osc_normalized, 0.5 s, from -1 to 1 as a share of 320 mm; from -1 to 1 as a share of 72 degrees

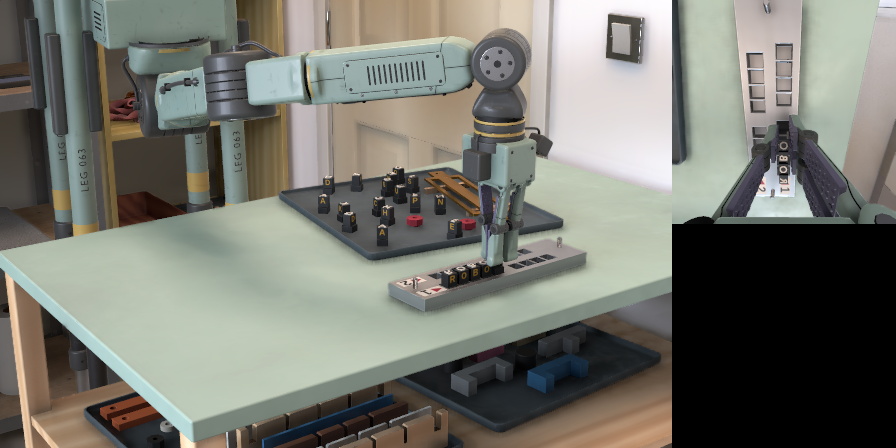R 825 260 53, -1 0 -100, 98 20 -1, 12. Base. Camera 2009 -460 534, -88 37 -31, 39 92 -2

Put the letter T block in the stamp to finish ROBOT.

[0.001, 0.000, -0.026, 0.000, 0.000, 0.000, 0.87, 0.000, 0.000, 0.000]
